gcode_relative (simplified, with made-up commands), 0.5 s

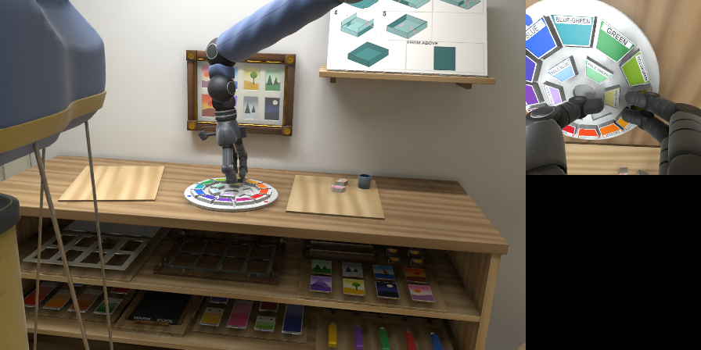R 676 -324 832, -1 -17 -99, 100 -2 0, 28, tips 0 -26 159, 15 26 160, -15 24 160. Base. Camera -689 -570 1263, 95 12 -29, 13 -99 3

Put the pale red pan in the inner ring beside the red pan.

G91 G1 X-3.8 Y-76.4 Z13.8 A8.7 B-3.3 C-2.6 S27.5
M100 (index) 0.0 -2.1 -0.4
